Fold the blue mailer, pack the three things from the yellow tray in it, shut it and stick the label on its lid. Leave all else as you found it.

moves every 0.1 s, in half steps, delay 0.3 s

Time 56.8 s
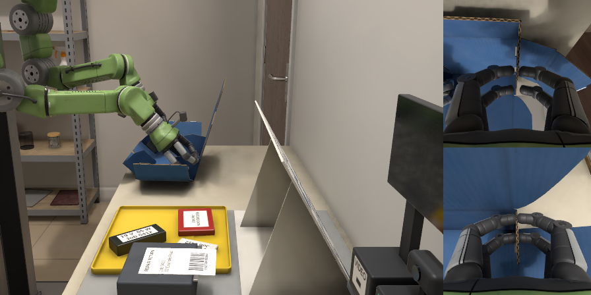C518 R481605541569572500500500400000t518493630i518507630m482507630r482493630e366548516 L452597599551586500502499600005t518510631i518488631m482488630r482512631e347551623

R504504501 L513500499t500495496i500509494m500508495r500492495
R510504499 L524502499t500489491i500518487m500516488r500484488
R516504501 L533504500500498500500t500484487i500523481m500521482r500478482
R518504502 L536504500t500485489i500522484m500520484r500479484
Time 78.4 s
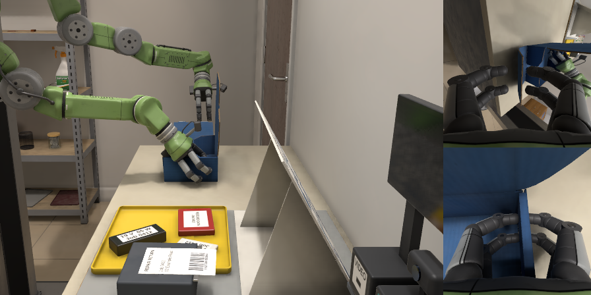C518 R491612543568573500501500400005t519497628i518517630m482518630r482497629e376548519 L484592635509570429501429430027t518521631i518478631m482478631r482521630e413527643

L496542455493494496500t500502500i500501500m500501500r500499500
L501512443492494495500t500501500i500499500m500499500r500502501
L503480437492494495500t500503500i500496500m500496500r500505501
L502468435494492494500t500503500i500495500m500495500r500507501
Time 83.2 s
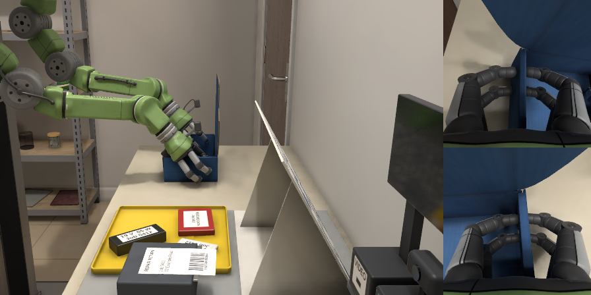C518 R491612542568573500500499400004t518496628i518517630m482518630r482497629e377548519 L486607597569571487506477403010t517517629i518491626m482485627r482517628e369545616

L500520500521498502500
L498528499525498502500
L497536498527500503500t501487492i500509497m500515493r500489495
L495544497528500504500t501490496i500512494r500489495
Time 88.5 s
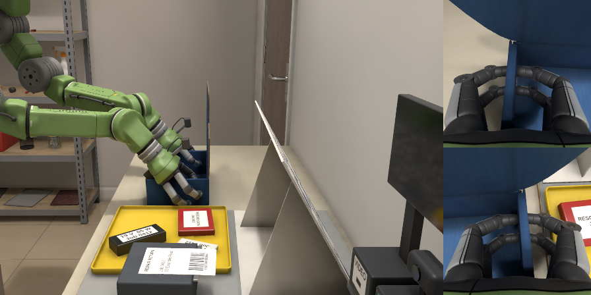C518 R486612500568573500501499400004t518496628i518517630m482517630r482497629e373548475 L482612554567574508510502401005t519505629i518484630m482484630r482504629e369546570

R499500497500500500500t500505496i500488494m500487493r500512492 L499498497500500500500t500494496i500512493m500513493r500489493
Rt500501500i500499500m500499500r500501500 Lt500501500i500501500m500501500r500499500
Rt500499500i500501500m500501500r500499500 Li500499500m500499500r500501500
Rt500498500i500501500m500501500r500498500 Lt500502500i500499500m500499500r500502500
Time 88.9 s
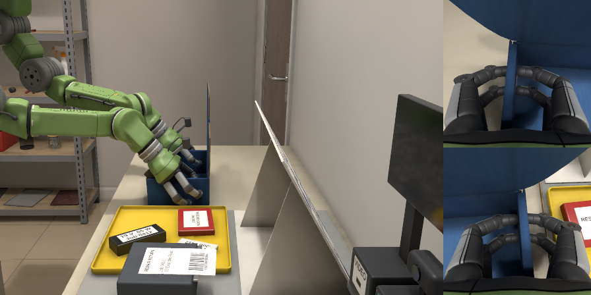C518 R486612500568573500501499400004t518496628i518517630m482517630r482497629e373548475 L482612554567574509510502401005t519505629i518484630m482484630r482504629e369546570

Rt500497500i500502500m500501500r500497500 Lt500502500i500498500m500498500r500502500
Rt500497500i500502500m500502500r500497500 Lt500503500i500498500r500503500
Rt500487502i500509499m500508499r500487500 Lt500512501i500492499m500492499r500513500
Rt500482503i500513501m500514500r500481501 Lt500512502i500491500m500492500r500514501
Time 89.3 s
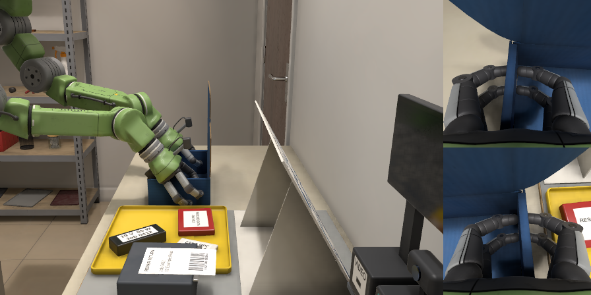C518 R487612500568574500501499400008t518494628i518519630m482520631r482495629e373548475 L483611554567574509511503401009t519507629i518482630m482482631r482506630e369546570

Rt500479502i500517509m500517508r500477501 Lt500510501i500494500m500494500
Rt500482506i500518516m500519516r500478508 Li500500501m500499500
Rt500484511i500515513m500520515r500479515 L497500501i500503500m500502500
Rt501481515i500518508m500527510r500484514 Li500504500m500504500
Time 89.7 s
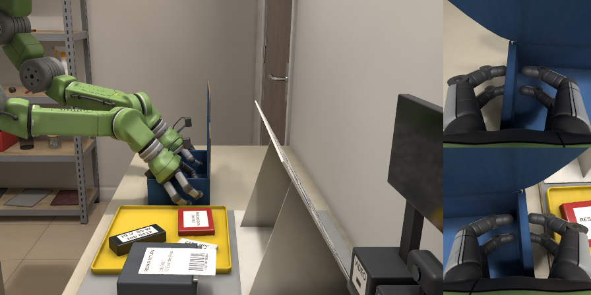C518 R486612500568574500501499400026t518483630i518526630m482526631r482485630e373548475 L483611554567574509511502401024t519516630i518476630m482476630r482515630e369546570

Rt501484510i500515503m500533504r500483509 Li500504500m500504500
Ri500510501m500529500r500480506 Lm500503500
Rt500494501i500502500m500528497r500479504
R500520493t500487500i500496500m500513497r500487502 Lm500502500
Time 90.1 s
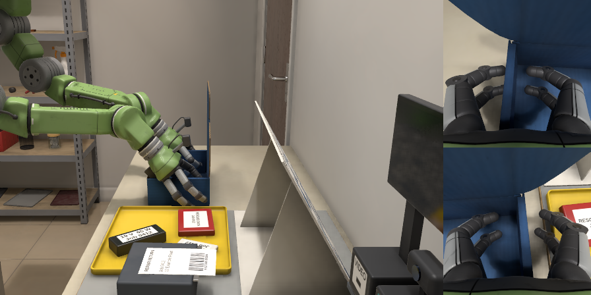C518 R486610501568573500501499400071t518460642i518547646m482543646r482464641e373548475 L482611554567574509511502401028t519521630i518476631m482476630r482521631e369546570

Rt500495500m500505496r500490500
Rt500501500m500503496 Lm500502500
Rt500515500i500486500m500500499r500507500
Rt500522499i500475498m500489500r500518499
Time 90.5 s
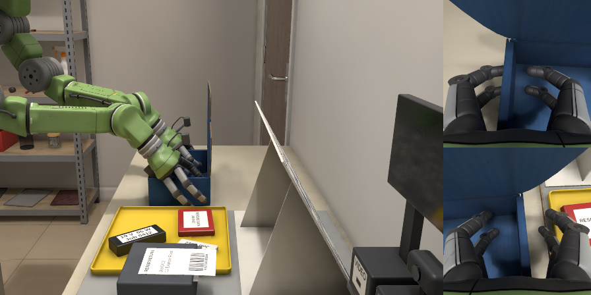C518 R486609501568573501501501400093t518445647i518554647m482548650r482456647e373548475 L482611555567573509510502401026t519521630i518478631m482478631r482521631e369546570

Rt500514500i500482499m500495501r500513500 Li500502499
Rt500503500i500496500m500499500r500507501 Lm500503499
R491498492495500508500t500494500i500508501r500502501 L497478498500502507500i500501500
R481462492495498518500t500492500i500511501m500505499r500499501 L484436499497506519500
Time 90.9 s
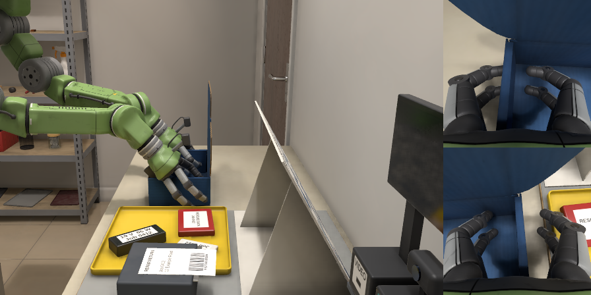C518 R486609501569573502501501400070t518455647i518542647m482545648r482456646e373548475 L482611555567573509510502401027t519521630i518478631m482478631r482521631e369546570

R478428490496492524500i500510500r500495500 L473408501500516526500m500501500
R478412486494486527500t500492500i500512500m500508499r500489500 L468404505506530528500m500499500
R480422468486472529500r500491500 L467414514515552524500i500499500
R489436447476448530500 L470426521527574520500
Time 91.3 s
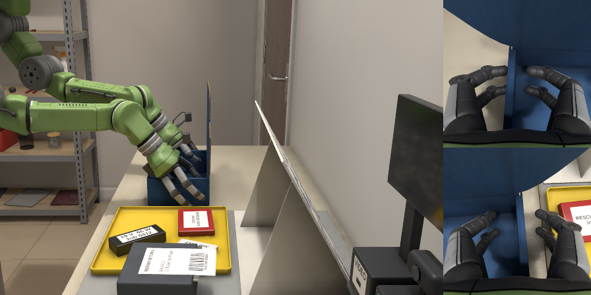C518 R484604500562579502503500400070t518456646i518541647m482544648r482458647e372544475 L480603554561579505507502400025t519521630i518480631m482480630r482521631e368541570

R497448431469430532500 L472436525534588518500
R502454425468424534500 L475438524534594518500
R506466425470422531500 L477438523534596518500
R511484433474420528500e541482496 L480438523535594516500e540488500
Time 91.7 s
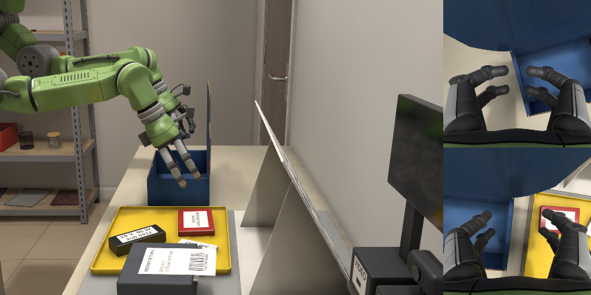C518 R480591493545589505525492404086t518449646i518551647m482551647r482449647e376539475 L474587556549587496471512405026t519521630i518479631m482479630r482521631e368536571

R517502444479418525500 L484442521533594512500
R524516453485416523500 L493450517528596504500
R529528459489416521500 L503458514524598497500
R530538462490416519500 L507468512520598494500
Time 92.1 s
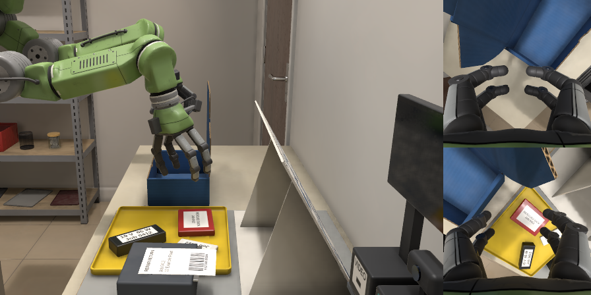C518 R481585477522598503576485437087t518449646i518552647m482551647r482448647e390534474 L469574561533594491416525452026t519521630i518479631m482479630r482521631e373532571

R523528472493436514500 L511470509517598492500
R509510487497470505500 L513472509517598489500
R499500497498492499500 L514472507517596489500
L516474505517598489500
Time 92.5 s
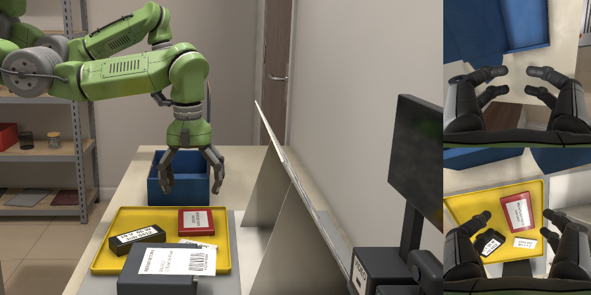C518 R487592467501600501600499503087t518449646i518552647m482551647r482448647e410530471 L469564564526596487411529535026t519521630i518479631m482479630r482521631e381530572

L520478506517598489500
L523484505517598489500
L525488502517598485500
L526492500515596481500
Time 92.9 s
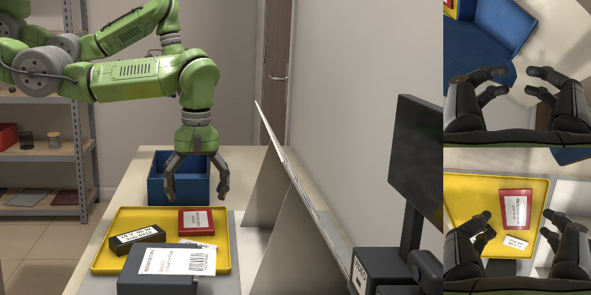C518 R488593466500600501599500511087t518449646i518552647m482551647r482448647e411531470 L472559565522596481453527584026t519521630i518479631m482479630r482521631e387529573

L523496501513596480500
L523500501514596478500
L527504499513596477500
L528506497513596477500
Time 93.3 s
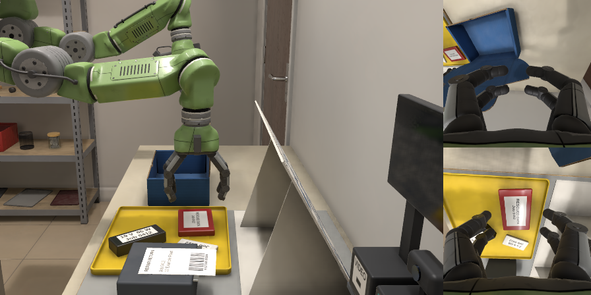C518 R488593466500600500599500511087t518449646i518552647m482551647r482448647e411531471 L478557566518596479525516595026t519521630i518479631m482479630r482521631e397528574

L528508497514596478500
L528508497514596478500
L521504497509574482500
L507502500504534491500
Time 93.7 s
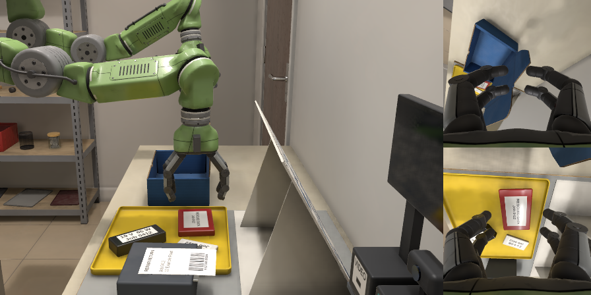C518 R488593466500600500599500511087t518449646i518552647m482551647r482448647e410531471 L484558566516596476584499554026t519521630i518479631m482479630r482521631e404530575

hold
hold
hold
L497498501500500500500
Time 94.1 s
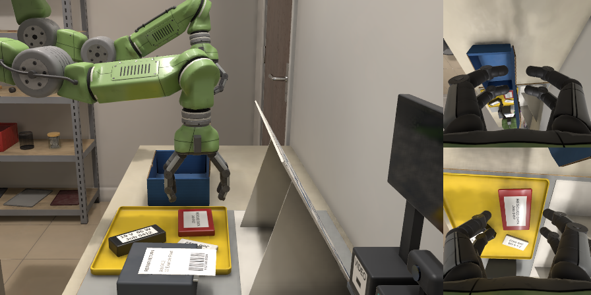C518 R488593466500600500599500511087t518449646i518552647m482551647r482448647e410531471 L489560565514596475599487504026t519521630i518479631m482479630r482521631e410531576

L500498500
R496498499
hold
R496498499
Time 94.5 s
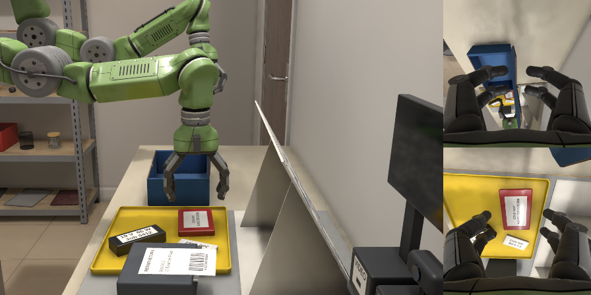C518 R488593466500600500599500511087t518449646i518552647m482551647r482448647e410531471 L489559565514596475599486504026t519521630i518479631m482479630r482521631e410531576

hold
hold
hold
hold
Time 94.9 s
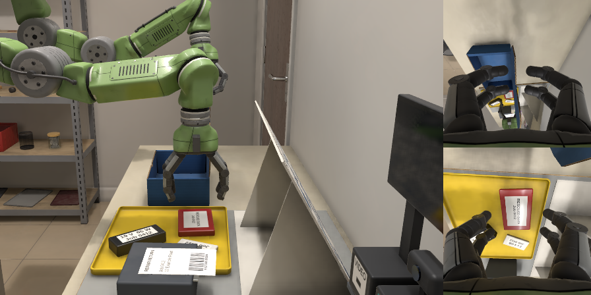C518 R488593466500600500599500511087t518449646i518552647m482551647r482448647e410531471 L489559565514596475599486504026t519521630i518479631m482479630r482521631e410531576

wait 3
L496498502
L495498504
L496498502
hold
hold
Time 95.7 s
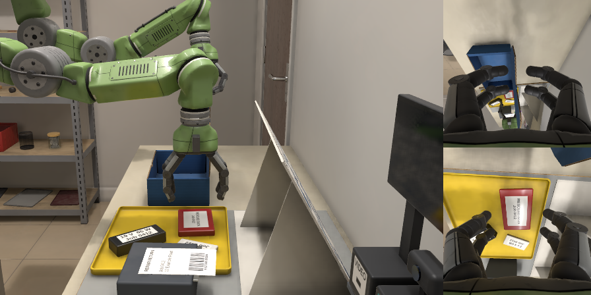C518 R488593466500600500599500511087t518449646i518552647m482551647r482448647e410531471 L489559566514596475599486504026t519521630i518479631m482479630r482521631e410531576

R496524499
R494550498499502502500
R494554498
R498546499
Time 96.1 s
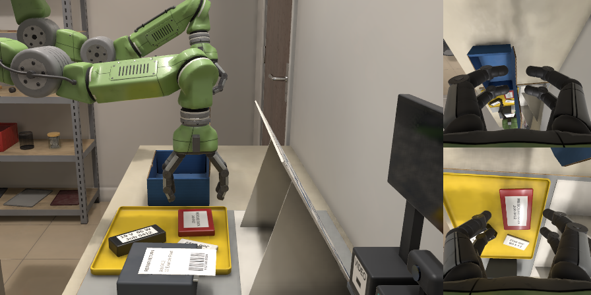C518 R488593466500600500599499511087t518449646i518552647m482551647r482448647e410531471 L489559566514596475599486504026t519521630i518479631m482479630r482521631e410531576

R497540501
R497530501
R497516501
hold
